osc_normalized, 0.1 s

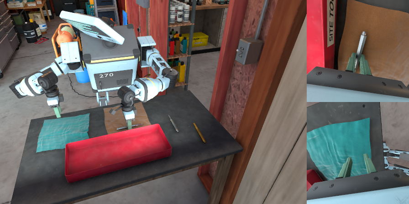R 404 -345 80, 0 0 -100, -100 -1 0, 36. L 549 21 17, 1 0 -100, -100 -4 -1, 14. Base. Camera 1428 -81 782, -79 22 -57, 27 96 0

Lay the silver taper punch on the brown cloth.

[0.000, 0.000, 0.000, 0.000, 0.000, 0.000, 0.35, -0.005, 0.000, -0.004, 0.000, 0.000, 0.000, 0.48, 0.000, 0.000, 0.000]
